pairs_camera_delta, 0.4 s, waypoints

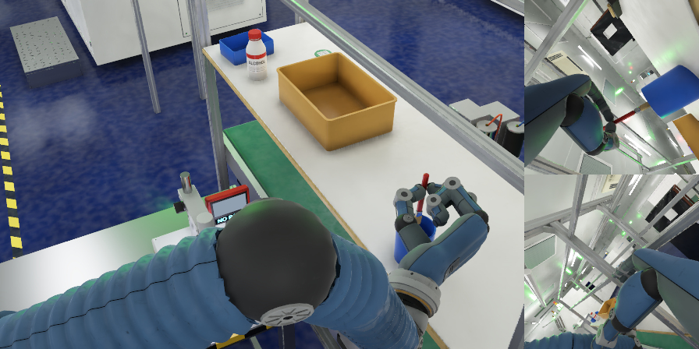R 281 168 532, -55 -46 70, 81 -49 31, 154, tips 26 -17 196, 37 167 199, 7 168 200, -22 168 194. L 295 19 1033, -15 -77 63, -98 21 2, 0, tips 30 -60 176, 33 -90 178, 11 -72 101, -19 -69 90. Camera 885, -6 -77 -63

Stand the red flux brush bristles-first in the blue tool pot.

R: position x=+0 y=-1 z=+1 rotation rx=-0.1 ry=+0.0 rz=-0.1 | L: position x=+3 y=+39 z=+37 rotation rx=-3.7 ry=-0.6 rz=+0.4 thumb thumb_x=+2 thumb_y=-7 thumb_z=-3 index index_x=+1 index_y=+8 index_z=-4 middle middle_x=+0 middle_y=+0 middle_z=+0 ring ring_x=+0 ring_y=+1 ring_z=+0
